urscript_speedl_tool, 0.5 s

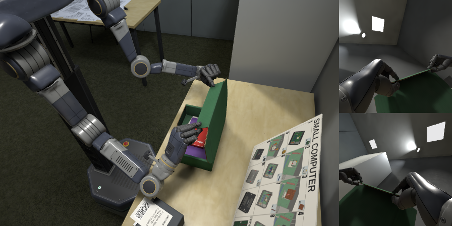R 45 562 455, 85 4 53, -8 -98 20, 0, tips 11 38 123, 16 57 127, 6 45 63, -10 43 56, -22 42 51. L 124 563 662, 28 5 -96, 19 98 11, 0, tips 12 -38 123, 17 -59 126, 6 -45 63, -10 -43 56, -22 -41 51. Base. Camera 786, -6 73 68, 100 9 0

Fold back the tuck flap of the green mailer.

speedl(in_tool([-0.006, 0.008, -0.077, 0.18, 0.06, 0.23]), a=5) # right
rq_move(220) # right
set_thumb([0.006, -0.025, 0.000]) # right
set_index([-0.003, 0.044, -0.005]) # right
set_middle([0.000, -0.002, 0.013]) # right
set_ring([0.000, -0.003, 0.007]) # right
set_little([-0.001, -0.001, 0.006]) # right
speedl(in_tool([-0.009, -0.007, -0.076, -0.16, 0.04, -0.24]), a=5) # left
rq_move(219) # left
set_thumb([0.004, 0.027, 0.004]) # left
set_index([-0.006, -0.035, -0.002]) # left
set_middle([0.000, -0.002, 0.010]) # left
set_ring([0.000, 0.003, 0.011]) # left
set_little([0.001, 0.004, 0.009]) # left
set_base([0.000, 0.000, 0.000])
